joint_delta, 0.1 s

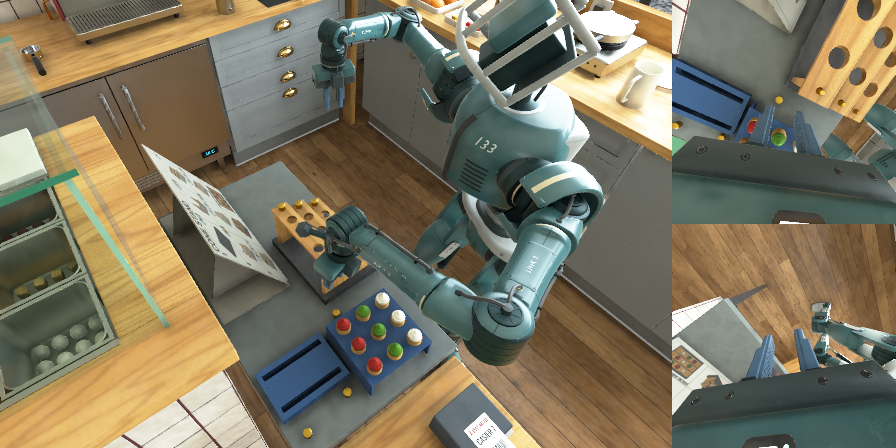R joints 113 88 -96 121 -81 104 -60, 332 -394 218, 1 0 -100, -100 -7 -1, 29. L joints 100 44 -98 106 95 -77 9, 465 148 157, 10 -14 -99, -80 -61 0, 29. Torso joints 415. Base. Camera 574 653 966, -14 -62 -77, -97 24 -1

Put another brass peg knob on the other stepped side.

L445515479504445548463500 B500500500
